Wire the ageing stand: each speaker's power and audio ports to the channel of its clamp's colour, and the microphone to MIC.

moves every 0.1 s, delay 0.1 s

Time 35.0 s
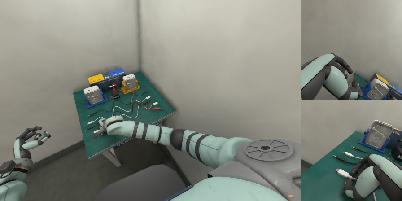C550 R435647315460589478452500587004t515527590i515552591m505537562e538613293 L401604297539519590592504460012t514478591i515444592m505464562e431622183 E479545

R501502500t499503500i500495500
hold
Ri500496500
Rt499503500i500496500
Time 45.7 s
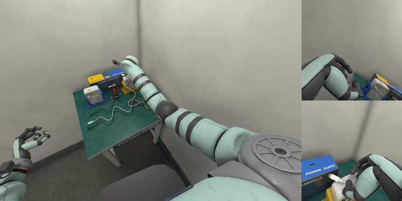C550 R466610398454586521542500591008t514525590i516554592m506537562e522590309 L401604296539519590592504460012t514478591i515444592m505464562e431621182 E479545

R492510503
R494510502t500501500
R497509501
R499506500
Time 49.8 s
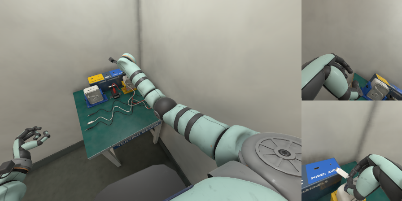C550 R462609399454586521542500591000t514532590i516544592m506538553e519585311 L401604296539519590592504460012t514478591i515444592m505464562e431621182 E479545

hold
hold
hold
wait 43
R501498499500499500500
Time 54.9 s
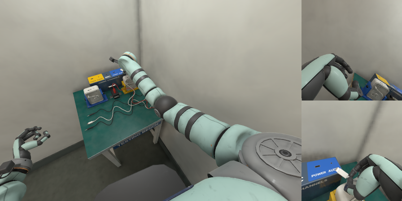C550 R463608400456588516535500594000t514532590i516544592m506538553e520584312 L401604296539519590592504460012t514478591i515444592m505464562e431621182 E479545

R504495501496478486500
R505494501497473481500
R504494501499469476500t502511495i503489493
R504494500502466470500t502512493i503488491
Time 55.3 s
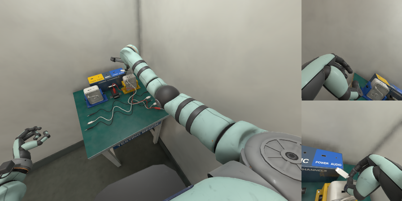C550 R465607400478597500499500600000t514532590i516544592m506538553e520575317 L401604296539519590592504460012t514478591i515444592m505464562e431621182 E479545

R506493499508462464500t502514492i503486490
R507493499515459462500t503516490i504485488
R506494499519461466500t503517489i504483487
R504495498522465472500t503518488i504482486
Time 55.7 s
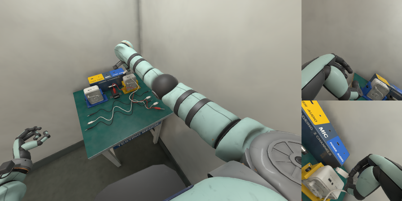C550 R468605401528594518443501582000t514532590i516544592m506538553e517564318 L401604296539519590592504460012t514478591i515444592m505464562e432621182 E479545

R503496497524468477500
R502497496526469480500
R501496494527468484500e536538494
R500496493527469488500e536535492
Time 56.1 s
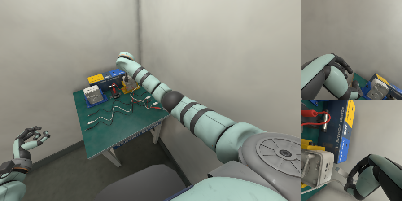C550 R469603402536565567411502545000t514532590i516544593m506538553e527582317 L401604296539519590591504460012t514478591i515444592m505464562e431621182 E479545

R500496492524474493500e531527492
R499496492519480497500e524519492
R499496494513485499500e516512494
R499498495508491499500e509508497
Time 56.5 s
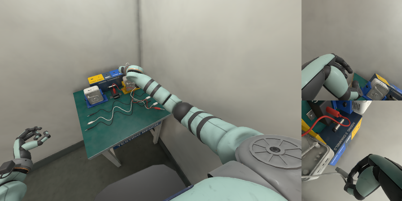C550 R467601400511536593401502511000t514532590i516544593m506538553e541595313 L401604296539519590591504460012t514478591i515444592m505464562e431621182 E479545

R500498497504496500500e504504499
Rt502515491i503485488
Rt502511494i503488492m500500499
Rt501509496i502490494
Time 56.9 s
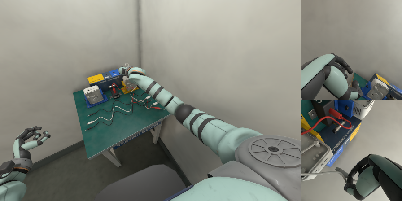C550 R466600399505531595400502505000t514532590i516544593m506538553e544597312 L401604296539519590592504460012t514478591i515444592m505464562e431621182 E479545

hold
R501501499501500500500
R500508499503500501500
R500513499504500502500
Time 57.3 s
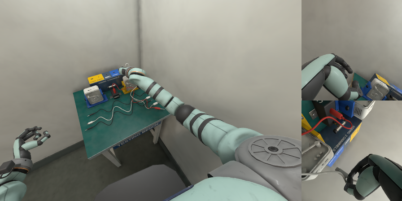C550 R466601399505530595400502505000t514532591i516544593m506538552e543597312 L401604296539519590592504460012t514478591i515444592m505464562e431621182 E479545

R500512498504501502500
R500508498503501502500
hold
hold
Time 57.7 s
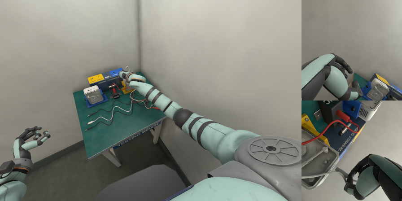C550 R466606399506526597400499506000t514532591i516544593m506538552e542601309 L401604296539519590592504460012t514478591i515444592m505464562e431621182 E479545

hold
R501501499500498499500
R501502499499497499500
R501502499499498499500
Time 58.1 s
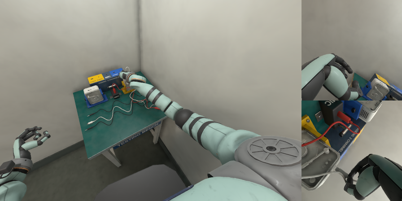C550 R466607398504526597400499504000t514532591i516544593m506538552e543601309 L401604296539519590592504460012t514478591i515444592m505464562e431621182 E479545

R502501499
R501502499
R501503499
Rt502510494i502489492m500500501
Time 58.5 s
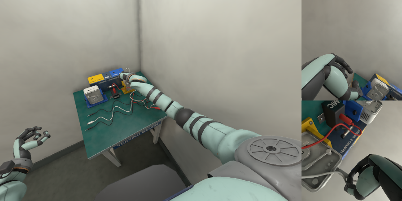C550 R466608398503526596400500503000t513532591i516544593m506538552e544601309 L401604296539519590592504460012t514478591i515444592m505464562e431621183 E479545

Rt503512493i503488491
Rt503514492i503486489
Rt503516491i503484488
Rt504518488i504482485
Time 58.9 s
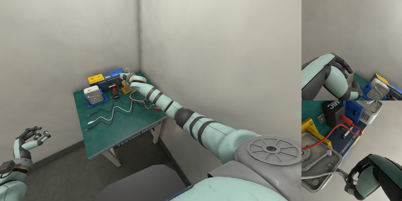C550 R466608398503526596400500503000t513532591i516544593m506538553e544601310 L401604297539519590592504460012t514478591i515444592m505464562e431621183 E479545

R501503500
R501505500
R502507500
R503508501
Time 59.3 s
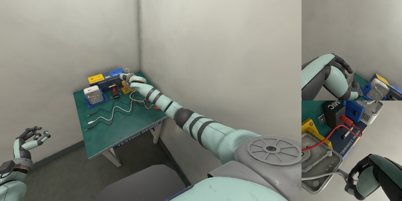C550 R466609399503526597400500503000t513532591i516544593m506538553e543601310 L401604297539518590592504460012t514478591i515444592m505464562e431622183 E479545

R503508501
R503507501
hold
hold
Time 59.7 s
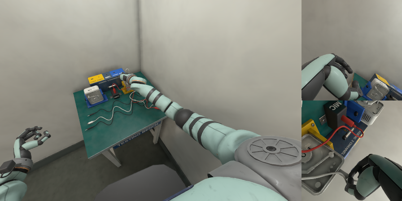C550 R466610399503526597400499503000t513532590i516544593m506538553e543601310 L401604297539518590592504460012t514478591i515444592m505464562e431622184 E479545

hold
R502503501
R502500501
R502498501
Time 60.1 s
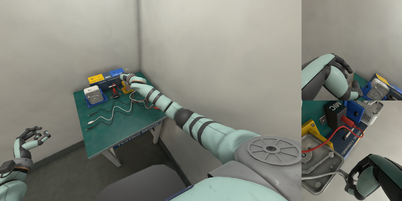C550 R466610399503526596400500503000t513532591i516544593m506538553e543601310 L401604297539519590592504460012t514478591i515444592m505464562e431622183 E479545

R502496501
R502495500
hold
hold
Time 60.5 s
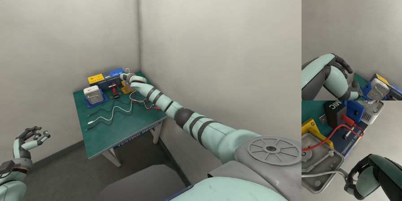C550 R466609398503527596400500503000t514532591i516544593m506538553e544601309 L401604296539519590592504460012t514478591i515444592m505464562e431621182 E479545

R501498498
hold
hold
hold
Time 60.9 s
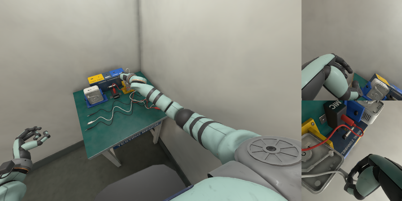C550 R466609398503526596400500503000t514532591i516544593m506538553e544601309 L401604296539519590592504460012t514478591i515444592m505464562e431621182 E479545

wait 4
Rt503518488
Rt503516490i504485487m500499501
Rt501506495i501495493m500499504
Rt500496499i499506498m500499507
Rt500493500i499509499m500499505
Rt500491501i499510500
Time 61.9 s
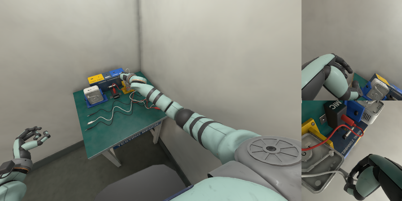C550 R466609398503526596400500503000t515531589i516547591m506537558e544601309 L401604296539519590592504460012t514478591i515444592m505464562e431621182 E479545

Rt500494501i499506501m499500502
Rt500498500i500502500m499500504
hold
R501495495i500499500
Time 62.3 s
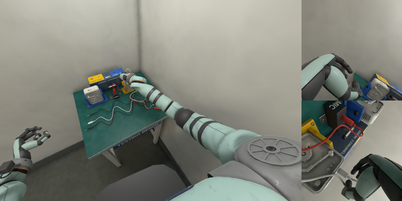C550 R466609398503526596400500503008t514525590i515555591m505536561e544601309 L401604296539519590592504460012t514478591i515444592m505464562e431621182 E479545

R501490489
R501486482t500501500i500498500
R500482476t501508498i501493497m500500498
R500478471t500502500i500497499m500501500
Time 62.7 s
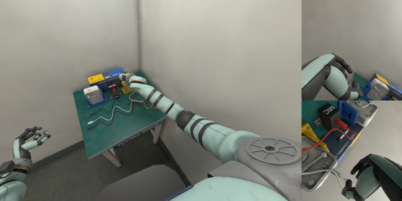C550 R466605393503526596400500503007t514525590i515553591m505536562e545603308 L401604296539519590592504460012t514478591i515444592m505464562e431621182 E479545

R500474466t501507497i501493497m500500498
R500475468t500497501i500502501m500500501
R500479473
R500486483i499504502
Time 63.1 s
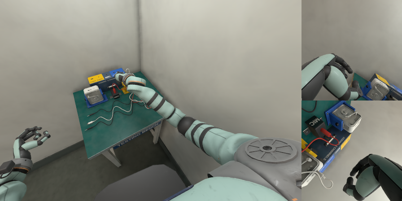C550 R466594378503526596400500503003t515528589i515551590m505536562e546608302 L401604296539519590591504460012t514478591i515444592m505464562e431621183 E479545

R501494493
hold
hold
B500501501
B502504510
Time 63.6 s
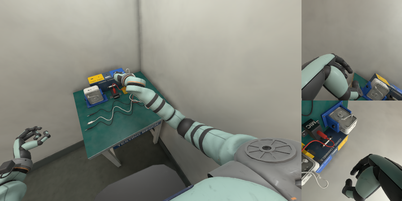C550 R466593376503526596400500503005t515526590i515552591m505536562e546608302 L401604296539519590592504460012t514478591i515444592m505464562e431621182 E479545

R500498499 B506509526
B510514541
B513519553
B514523562
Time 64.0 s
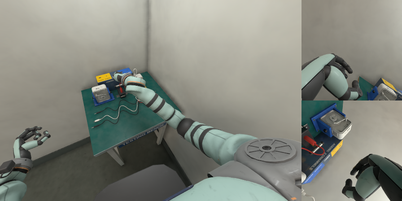C550 R465593376503526596400500503005t515526590i515552591m505536562e541608303 L400604297539519590592504460012t514478591i515444592m505464562e429622182 E479545

B515524565
B514523563
B513521557
B511517547
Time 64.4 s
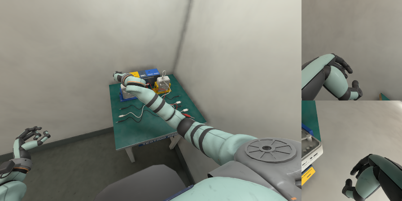C550 R466593376503527596400500503005t515526590i515552591m505536562e547608301 L401604296539519590592504460012t514478591i515444592m505464562e432621182 E479545

B507512532
B503506516
hold
hold
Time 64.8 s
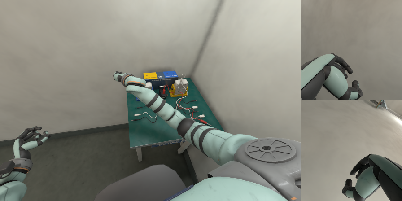C550 R466593376503526596400501503005t515526590i515552591m505536562e547608301 L402604296539519590591503460012t514478591i515444592m505464562e433621182 E479545

hold
hold
hold
hold
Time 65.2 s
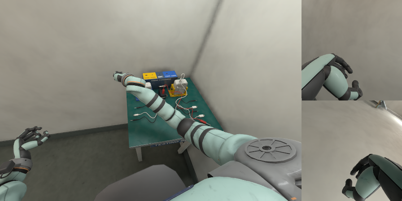C550 R465593376503526596400500503005t515526590i515552591m505536562e545608302 L401604296539519590592504460012t514478591i515444592m505464562e431621183 E479545

hold
hold
hold
R502502499498500503500
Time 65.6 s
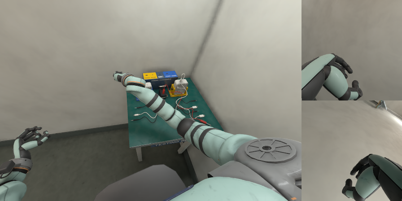C550 R466593376503526596400500503005t515526590i515552591m505536562e546608302 L401604296539519590592504460012t514478591i515444592m505464562e431621183 E479545

R504509498493501507500e508500501
R506516497486502513500e515499504
R510524496480503519500e521500503
R514531493473504523500e526500502
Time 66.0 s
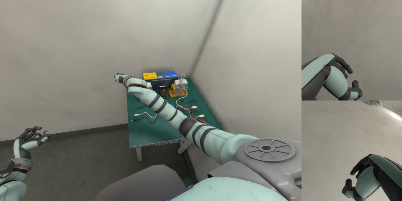C550 R467598375501538593401490505005t515526590i515552591m505536562e549608302 L401604296539519590592504460012t514478591i515444592m505464562e431621183 E479545

R517535490468506527500e531499502
R520538488463509529500e535498501
R523539486459512531500e537495500
R525537484456516531500e538493499
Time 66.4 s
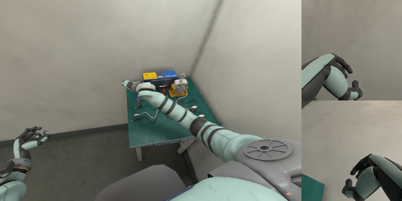C550 R474617370483578560416457533005t515526590i515552591m505536562e567608302 L401604296539519590591504460012t514478591i515444592m505464562e431621183 E479545

R527533482456518529500e537492498
R528529483457519526500e535490498
R528524485459520524500e532489497
R526520488464520520500e528489497
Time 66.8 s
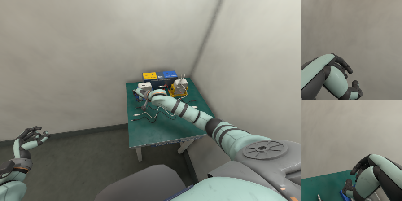C550 R484631362459590516447462576005t515526590i515552591m505536562e579605301 L401604296539519590591504460012t514478591i515444592m505464562e431621183 E479545

R523515490470518516500e522490497
R518510493477515512500e516492498
R511505495485510507500e510495499
R506502497493505503500e505498500
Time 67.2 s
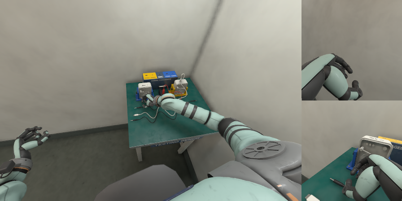C550 R493639357437577490478494597005t515526590i515552591m505536562e589601300 L401604297539519590591504460012t514478591i515444592m505464562e431621183 E479545

R502499499498501501500e501499500
Re500499501
hold
hold
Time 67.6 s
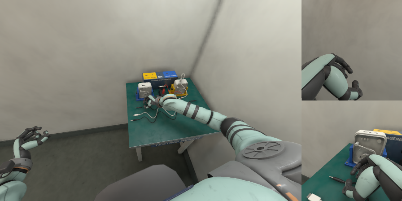C550 R495639356435575488482500598005t515526590i515552591m505536562e591600299 L401604296539519590592504460012t514478591i515444592m505464562e431622183 E479545

hold
hold
R499499499
hold
hold
